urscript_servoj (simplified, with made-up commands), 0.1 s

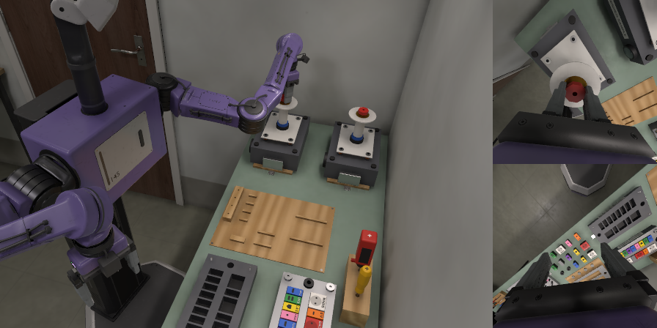R joints 159 79 48 123 64 134 -170, 369 -330 373, 0 0 -100, 29 96 0, 94. L joints 79 10 -105 92 152 -136 -173, 324 645 250, 0 0 -100, 82 -58 0, 34. Torso joints 780. Base. Camera 814 -606 1092, -35 66 -66, 88 47 1
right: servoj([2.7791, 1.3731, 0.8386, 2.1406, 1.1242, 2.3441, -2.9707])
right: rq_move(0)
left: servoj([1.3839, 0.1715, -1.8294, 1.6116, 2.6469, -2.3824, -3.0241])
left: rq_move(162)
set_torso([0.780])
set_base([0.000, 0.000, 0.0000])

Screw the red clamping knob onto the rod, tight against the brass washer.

right: servoj([2.7790, 1.3724, 0.8393, 2.1414, 1.1251, 2.3440, -2.9693])
left: servoj([1.3836, 0.1745, -1.8292, 1.6090, 2.6476, -2.3822, -3.0244])
left: rq_move(126)
set_base([0.000, 0.000, -0.0004])
